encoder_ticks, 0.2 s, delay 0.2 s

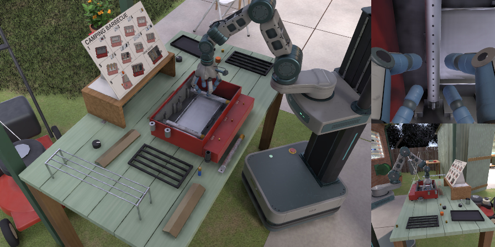R joints 13 21 25 116 1 40 -33, 510 -237 99, -1 0 -100, 100 -3 -1, 51, tips 0 -35 157, 35 0 158, 0 35 158, -35 0 158. Torso joints 586. Base. Camera 951 957 1167, -19 -67 -72, -96 28 -1
2201,2282,2334,3365,2055,2499,1673,51,0,-35,157,35,0,158,0,35,158,-35,0,158,586,0,0,2048

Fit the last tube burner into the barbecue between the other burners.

2198,2282,2145,3447,2050,2608,1600,111,0,-71,158,70,0,158,0,70,158,-70,0,158,586,0,0,2048
